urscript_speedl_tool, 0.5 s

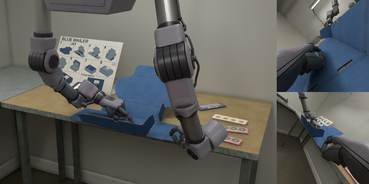R 161 597 1147, -14 90 41, -31 -43 84, 0, tips 33 79 94, 26 110 121, 5 40 64, -11 37 58, -27 36 54. L -67 629 1430, 41 91 -9, -82 41 40, 0, tips 32 -79 93, 26 -110 121, 5 -41 64, -11 -37 59, -27 -36 55. Base. Camera 1415, 0 32 95, 100 -1 0

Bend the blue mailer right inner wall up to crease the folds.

speedl(in_tool([-0.025, -0.028, 0.127, -0.23, -0.05, 0.11]), a=5) # right
rq_move(255) # right
set_thumb([0.000, 0.000, 0.000]) # right
set_index([0.000, 0.000, 0.000]) # right
set_middle([0.000, 0.000, 0.000]) # right
set_ring([0.000, 0.000, 0.000]) # right
set_little([0.000, 0.000, 0.000]) # right
speedl(in_tool([0.000, 0.000, 0.000, 0.00, 0.00, 0.00]), a=5) # left
rq_move(255) # left
set_thumb([0.000, 0.000, 0.000]) # left
set_index([0.000, 0.000, 0.000]) # left
set_middle([0.000, 0.000, 0.000]) # left
set_ring([0.000, 0.000, 0.000]) # left
set_little([0.000, 0.000, 0.000]) # left
set_base([0.000, 0.000, 0.000])
